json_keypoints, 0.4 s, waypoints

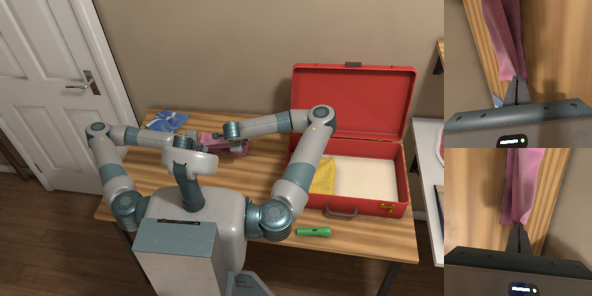R 609 -66 830, 57 -4 -82, 82 -6 57, 2. L 619 146 787, 67 -5 -74, -74 6 -67, 3. Base. Camera -574 -287 2050, 67 18 -72, 15 -98 -11
{"right": {"points": [540.6, -60.5, 928.2, 600.2, -64.9, 823.6, 618.2, -66.2, 836.2]}, "left": {"points": [539.4, 152.4, 876.0, 610.8, 147.0, 779.0, 628.1, 145.6, 794.7]}, "base": [0.0, 0.0, 0.000]}

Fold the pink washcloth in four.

{"right": {"points": [537.3, -60.9, 921.6, 599.5, -65.8, 818.6, 616.4, -66.9, 831.0]}, "left": {"points": [539.4, 153.0, 875.5, 611.5, 147.9, 779.1, 627.8, 146.7, 793.8]}, "base": [0.0, -0.1, 0.000]}
